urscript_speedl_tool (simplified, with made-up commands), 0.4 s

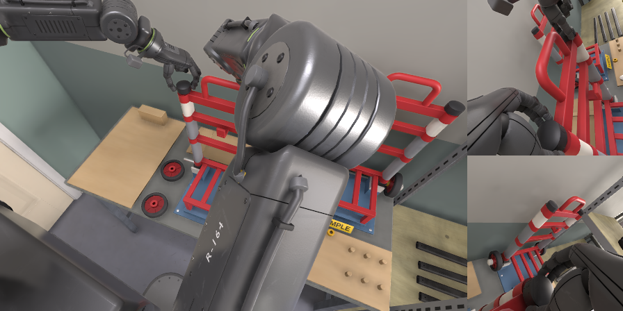R 86 432 429, 0 100 -1, 99 0 13, 36, tips 13 15 105, 20 63 105, 5 64 106, -8 35 47, -18 35 43. L -130 432 516, -1 100 -1, -95 -1 -30, 37, tips 13 -14 105, 21 -63 106, 6 -65 106, -8 -35 47, -18 -35 43. Base. Camera 890, 0 83 56, 100 0 0

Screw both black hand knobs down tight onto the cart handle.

right: speedl(in_tool([-0.001, 0.001, -0.002, 0.01, 0.01, -1.95]), a=5)
right: rq_move(114)
right: set_thumb([0.000, 0.000, 0.000])
right: set_index([-0.002, 0.003, 0.000])
right: set_middle([0.000, 0.004, 0.000])
right: set_ring([0.000, -0.003, 0.015])
right: set_little([0.000, -0.005, 0.012])
left: speedl(in_tool([0.000, -0.002, -0.001, 0.01, 0.00, -1.92]), a=5)
left: rq_move(115)
left: set_thumb([0.000, 0.000, 0.000])
left: set_index([-0.002, -0.001, 0.000])
left: set_middle([0.000, 0.000, 0.000])
left: set_ring([0.000, 0.003, 0.013])
left: set_little([0.002, 0.004, 0.012])
set_base([0.000, 0.000, 0.000])
